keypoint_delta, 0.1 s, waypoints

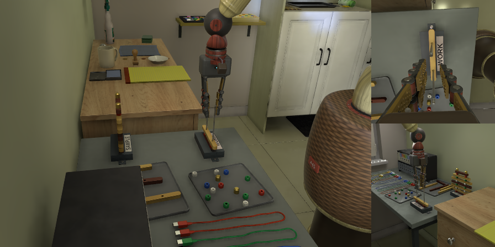R 100 455 978, 0 100 0, 98 0 20, 26. Base. Camera 1384, 1 46 89, 100 -3 0

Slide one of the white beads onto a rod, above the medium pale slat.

R499443500501501500501501500 B501500500
